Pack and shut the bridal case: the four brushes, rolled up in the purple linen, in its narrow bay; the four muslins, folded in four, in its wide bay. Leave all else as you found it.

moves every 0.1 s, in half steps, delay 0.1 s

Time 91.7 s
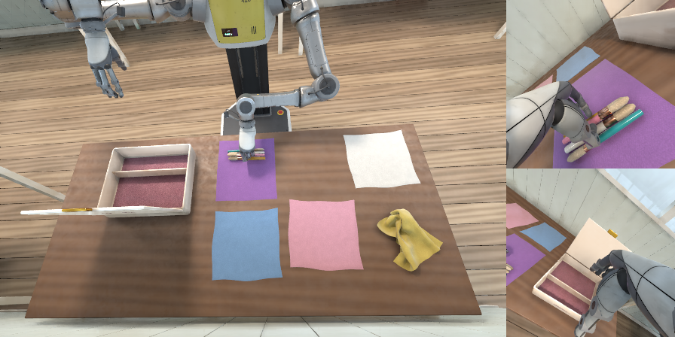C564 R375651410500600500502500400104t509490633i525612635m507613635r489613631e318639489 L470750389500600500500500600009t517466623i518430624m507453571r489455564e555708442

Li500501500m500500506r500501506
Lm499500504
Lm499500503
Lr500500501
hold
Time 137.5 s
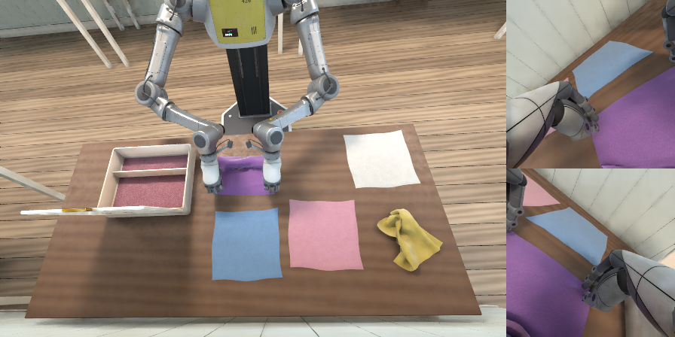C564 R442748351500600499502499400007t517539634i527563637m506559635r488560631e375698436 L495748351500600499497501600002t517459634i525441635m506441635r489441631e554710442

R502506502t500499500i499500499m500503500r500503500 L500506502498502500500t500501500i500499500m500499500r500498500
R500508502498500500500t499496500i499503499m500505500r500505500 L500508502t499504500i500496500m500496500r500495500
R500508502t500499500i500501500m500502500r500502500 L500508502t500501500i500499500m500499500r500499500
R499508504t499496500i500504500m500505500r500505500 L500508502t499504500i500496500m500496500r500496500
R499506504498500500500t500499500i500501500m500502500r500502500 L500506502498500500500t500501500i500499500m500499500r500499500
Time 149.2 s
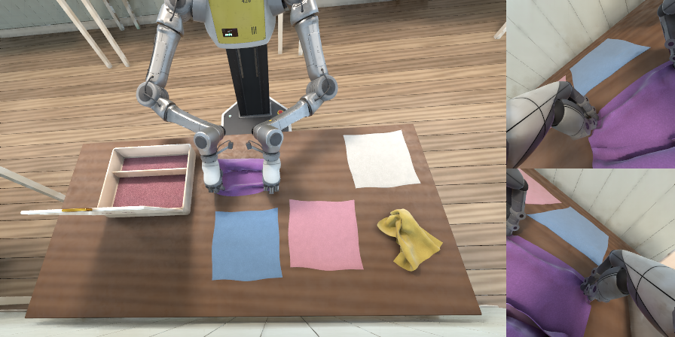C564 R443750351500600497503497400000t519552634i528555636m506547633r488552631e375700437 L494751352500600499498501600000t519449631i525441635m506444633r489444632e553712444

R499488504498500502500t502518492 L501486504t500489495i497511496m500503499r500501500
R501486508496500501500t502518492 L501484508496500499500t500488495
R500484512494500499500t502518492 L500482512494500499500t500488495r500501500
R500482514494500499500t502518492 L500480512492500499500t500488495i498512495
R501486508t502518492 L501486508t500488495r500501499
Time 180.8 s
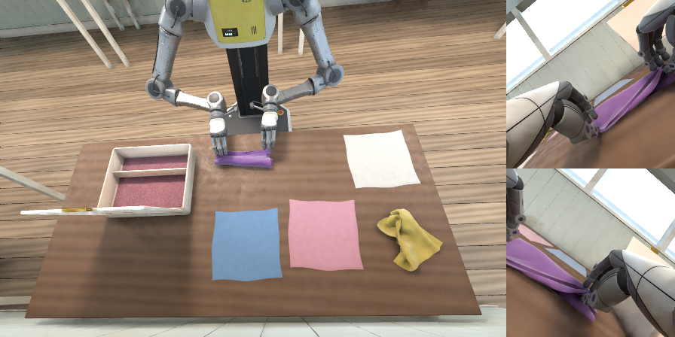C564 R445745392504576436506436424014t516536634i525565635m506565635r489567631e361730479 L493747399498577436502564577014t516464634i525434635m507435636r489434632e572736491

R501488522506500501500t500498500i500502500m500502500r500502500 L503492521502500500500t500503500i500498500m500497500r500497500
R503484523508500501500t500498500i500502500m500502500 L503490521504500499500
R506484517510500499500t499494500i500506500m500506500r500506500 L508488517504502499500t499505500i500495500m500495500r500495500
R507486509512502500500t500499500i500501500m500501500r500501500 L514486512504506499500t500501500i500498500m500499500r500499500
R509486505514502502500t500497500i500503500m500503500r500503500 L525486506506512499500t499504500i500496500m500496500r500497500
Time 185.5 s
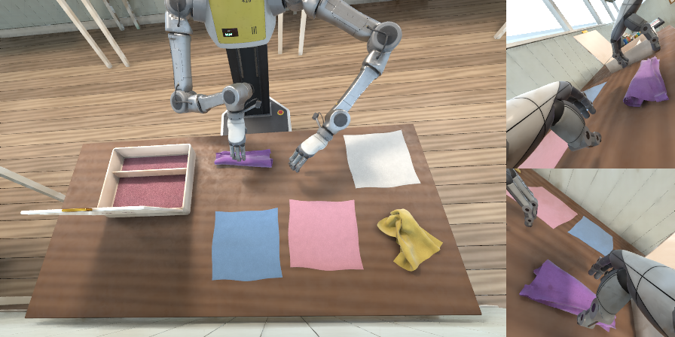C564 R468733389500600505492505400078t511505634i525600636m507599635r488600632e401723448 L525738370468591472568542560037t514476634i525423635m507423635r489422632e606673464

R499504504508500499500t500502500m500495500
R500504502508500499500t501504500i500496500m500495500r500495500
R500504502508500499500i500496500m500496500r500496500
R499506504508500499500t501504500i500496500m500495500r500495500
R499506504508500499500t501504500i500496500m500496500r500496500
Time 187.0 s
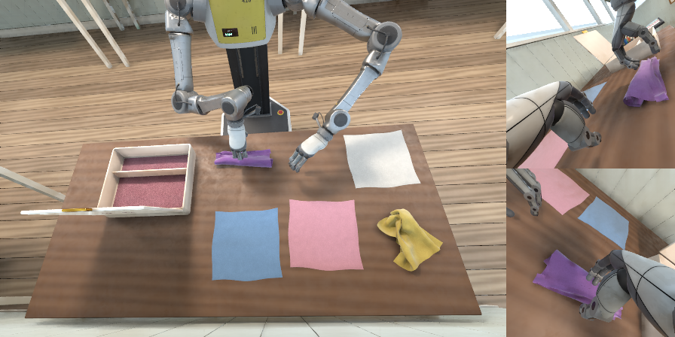C564 R469736391502596528494528404045t514520634i525582636m506580636r489581632e403720445 L525738370468591472568542560037t514476634i525423635m507423635r489422632e606673464

Ri500497500m500498500
R500502502502500500500t500509499i500494499m500497499
R500502502t500501500i500499500m500500499
Rm500501500
Rm500501500
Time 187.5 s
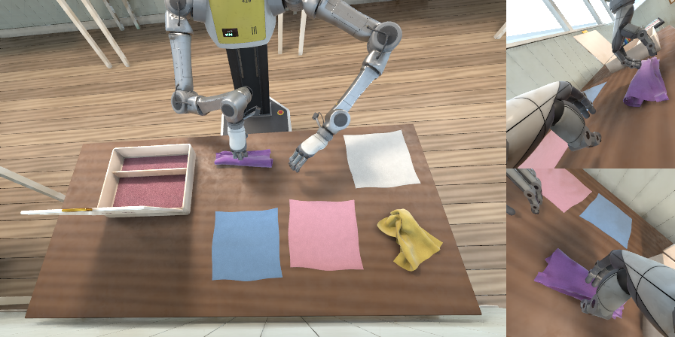C564 R469737391502595531494531405036t514525634i525577635m506577635r489578632e403720444 L525738370468591472568542560037t514476634i525423635m507423635r489422632e606673464

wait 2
R498502502
R498504502
R499506504
R499510506
R499514506
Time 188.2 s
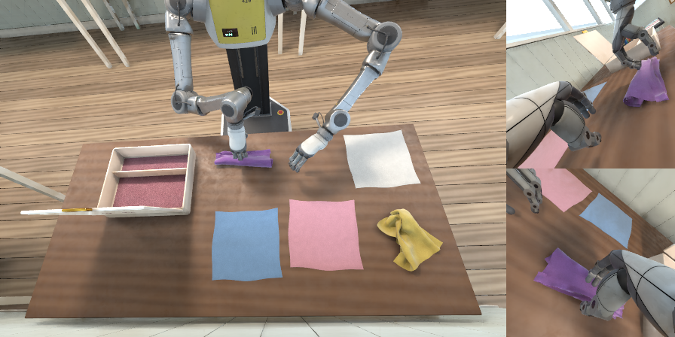C564 R469737391502595531494531405038t514524634i525577636m506578635r489578632e403720444 L525738370468591472568542560037t514476634i525423635m507423635r489422632e606673464

R497518506
R497520506
R499520506
R499518508
R498516512
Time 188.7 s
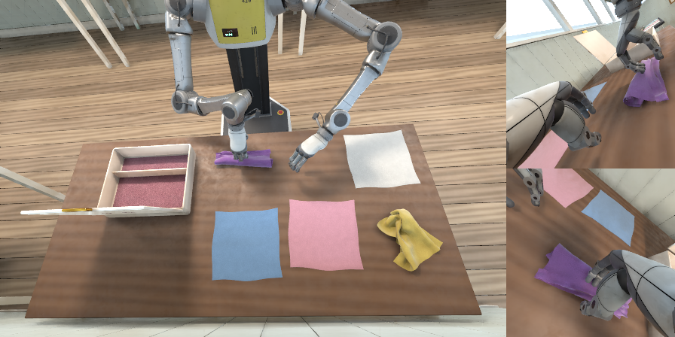C564 R469742392502595531494531405038t514524634i525577636m506578635r489578632e402722447 L524738370468591472568542560037t514476634i525423635m507423635r489422632e606673464

R498514516
R498514518500502498500
R498514518m500500501
R500512516
R499510518
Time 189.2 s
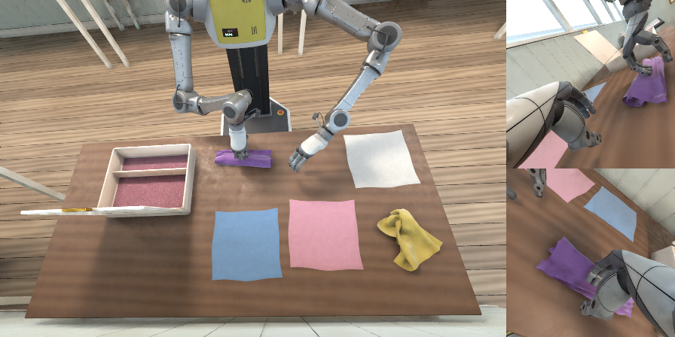C564 R469746396503595531494531405037t514524634i525577636m506577635r489578632e401726450 L525738370468591472568542560037t514476634i525423635m507423635r489422632e606673464

R499510520i500501500m500501500
R497512520
R497510520
R497508522m500503501
R497508522m500503501
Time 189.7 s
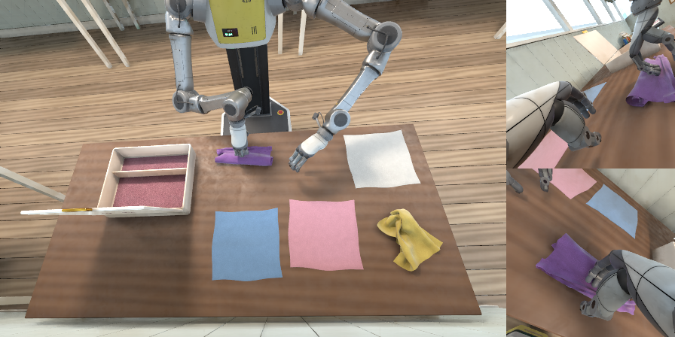C564 R469747401503595531494531405037t514524634i525578636m506576635r489578631e400728452 L525738370468591472568542560037t514476634i525423635m507423635r489422632e606673464

R497508522
R497508522m500503501
R497508522502500500500
R497506522
R497506522m500503501
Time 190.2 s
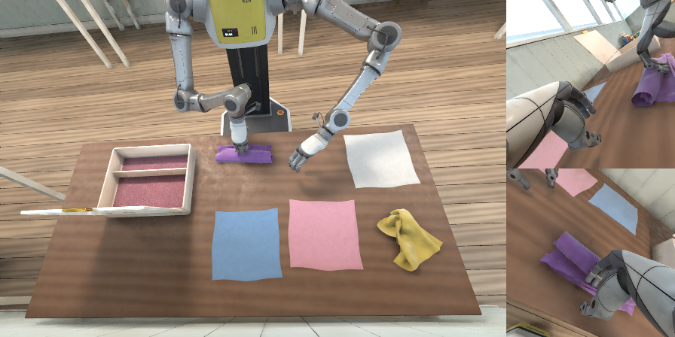C564 R469748406503595530494530405038t514524634i525578636m507577635r489578632e399730456 L525738370468591472568542560037t514476634i525423635m507423635r489422632e606674464

R497506522
R498504518
R500502514m500499500
R500500512e496498499
R499500508
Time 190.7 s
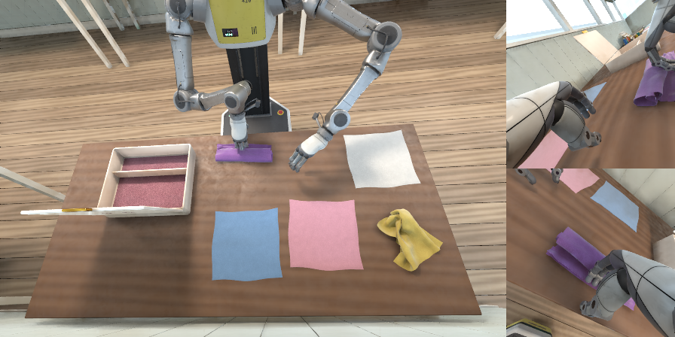C564 R469749411503595531494531405039t514524634i525578636m507579636r489578632e399732458 L524738370468591472568542560037t514476634i525423635m507423635r489422632e606673464

Rm500499499
hold
hold
R499498504498500500500
R499494504t500498500i500502500m500502500r500502500
R497488504496500501500e495492491
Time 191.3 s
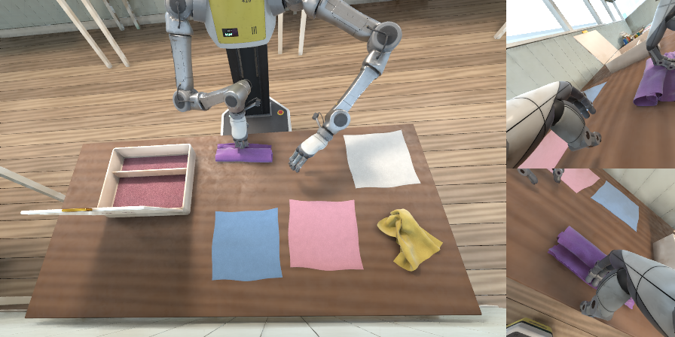C564 R469748412503595530494530405038t514524634i525578636m507578635r489578632e399732458 L524738370468591472568542560037t514476634i525423635m507423635r489422632e606673464

R497480504494500501500e488484482
R500474502492500501500t499497500i500503500m500503500r500503500e483476473
R500472498492500501500t500498500i500502500m500502500r500502500e482472469
R500476488490500501500t499495500i500504500m500504500r500505500e487476474
R501482478488500500500t500499500i500501500m500501500r500501500e493482481
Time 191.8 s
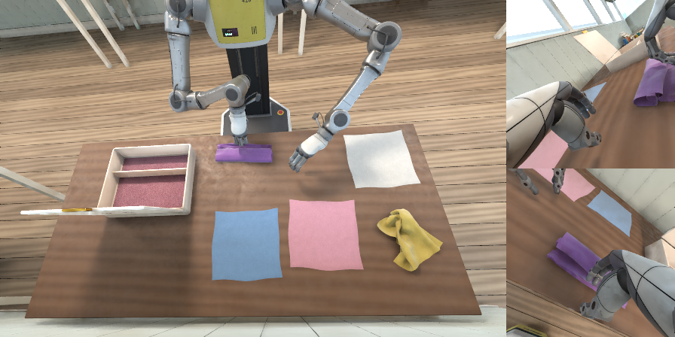C564 R469742411502597523493523403045t514520634i525582636m507582635r489582632e395726451 L524738370468591472568542560037t514476634i525423635m507423635r489422632e606673464

R500488468486500500500t499496500i500504500m500504500r500504500
R502492460486500502500t500499500i500501500m500501500r500501500
R502494458486500502500t499496500i500504500m500504500r500504500
R502494458484500500500t500499500i500501500m500501500r500501500
R500496458482500499500t499496500i500504500m500504500r500504500
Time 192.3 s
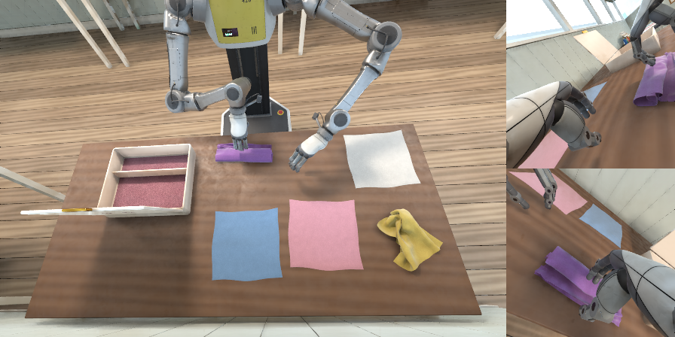C564 R469739401500599512493512401052t513517634i525585636m507585635r488586632e395722448 L524738370468591472568542560037t514476634i525423635m507423635r489422632e606673464

R500500460484500500500t500499500i500501500m500501500r500501500
R500512470488500500500t499496500i500504500m500504500r500504500
R501522482t499494500i500506500m500505500r500505500
R499522494496502499500r500505500
R498514500
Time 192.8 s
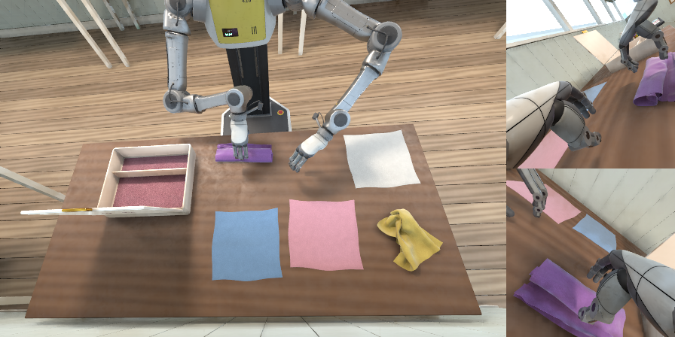C564 R469741391499600501493501400065t512510634i525592636m507591635r488592632e393721447 L525738370468591472568542560037t514476634i525423635m507423635r489422632e606673464

R500508502t500499500
hold
hold
hold
R498508502
R496516501500498498500t500501500i500499500
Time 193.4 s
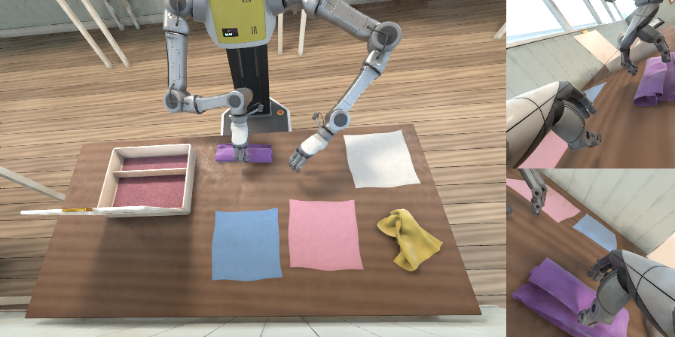C564 R470743391500600500492500400069t512508634i525593636m507593635r488593632e393721447 L525738370468591472568542560037t514476634i525423635m507423635r489422632e606673464

R496520501e489502505
R498520502m500498500r500499500e494502503
R500518502t500501500m500499500r500498500e497504504
R500516502t500506500i500497500m500498500r500496500
R500512502t500502500m500498500r500498500
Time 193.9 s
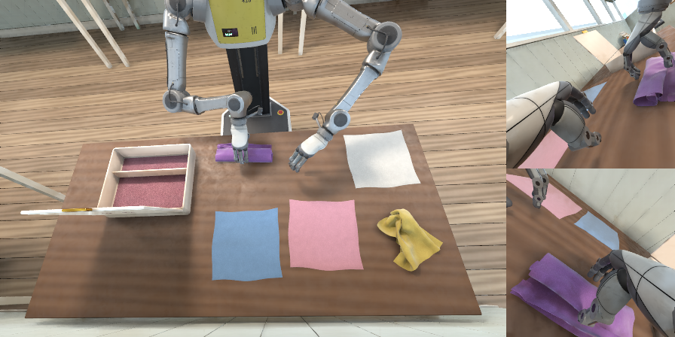C564 R469748391500600500493500400067t512509634i525592636m507591635r488592632e392722449 L525738370468591472568542560037t514476634i525423635m507423635r489422632e606673464

R500510502t501504500i500496500m500495500r500496500
R500508502t500501500i500499500m500499500
R498508502t500506500i500497500m500499500r500495500
R498506502t500501500m500498500r500498500
R500506502t500501500i500499500m500499500r500497500
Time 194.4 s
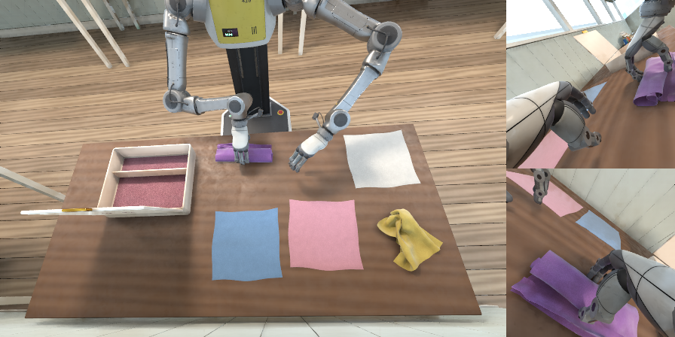C564 R469750391500600500493500400057t513515634i525588636m507589635r489587632e392723449 L525738370468591472568542560037t514476634i525423635m507423635r489422632e606673464

Rt500505500i500496500m500497500r500496500
R500504502t501510499i500494500m500496500
Rt500510499r500496500
Rt500509498i500494499m500495499r500495500
Rt500508499i499494499m500495500r500495500
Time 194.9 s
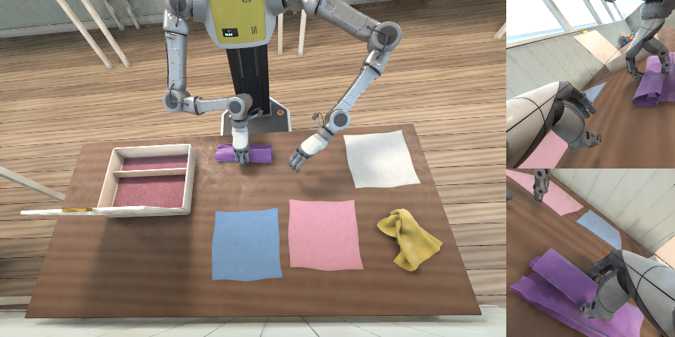C564 R469751391500600500493500400045t514522634i525583636m507584635r489582632e392723450 L524738370468591472568542560037t514476634i525423635m507423635r489422632e606673464

Rt500508499r500495500
Rt500508499i500494499
Rt500510498i500494499m500497499r500495499
Rt501510498i500494499m500497499r500497499
Rt501510498
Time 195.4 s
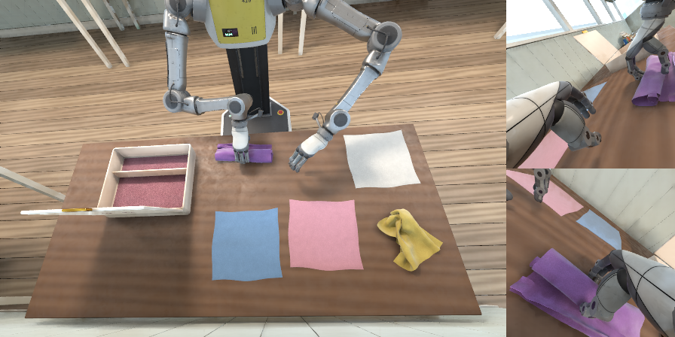C564 R469751391500600500493500400043t514521634i525581635m507580635r489580632e392723450 L524738370468591472568542560037t514476634i525423635m507423635r489422632e606673464

Rt501510499
Rt501510499
Rt501510499r500498499
Rt501514498i499492499m500496499
R498500502t501515497
R498496502t501515497
R498494502t501514497i500492499m499495499
